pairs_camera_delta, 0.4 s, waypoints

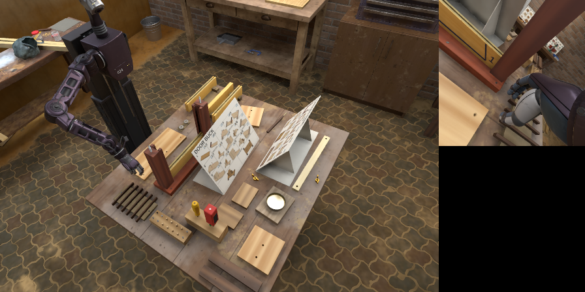R -416 125 1409, 9 63 77, 82 39 -41, 37, tips 13 15 104, 20 64 105, 5 64 105, -8 34 55, -18 32 50. Base. Camera 1232, -8 -64 -77

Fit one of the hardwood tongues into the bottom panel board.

position x=-84 y=+91 z=-4 rotation rx=-0.2 ry=-0.7 rz=+0.1 thumb thumb_x=+0 thumb_y=+0 thumb_z=+0 index index_x=+0 index_y=+1 index_z=+0 middle middle_x=+0 middle_y=+1 middle_z=+0 ring ring_x=+0 ring_y=+0 ring_z=+0 little little_x=+0 little_y=+0 little_z=+0 | base forward=+0 left=+0 turn_left=+0.0
